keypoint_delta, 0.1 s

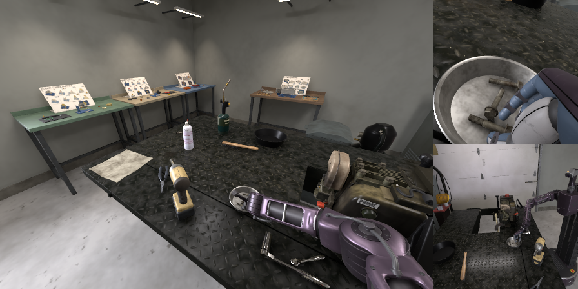R 123 566 470, -33 91 24, 59 0 81, 8, tips 13 24 104, 13 54 105, 5 37 62, -8 34 56, -18 33 50. Base. Head 19 29. Camera 589, 0 49 87, 100 0 0

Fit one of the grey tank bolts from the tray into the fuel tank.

R500507500497499496503499503t500499500i500500500m500500499r500500499l500500499 E499501
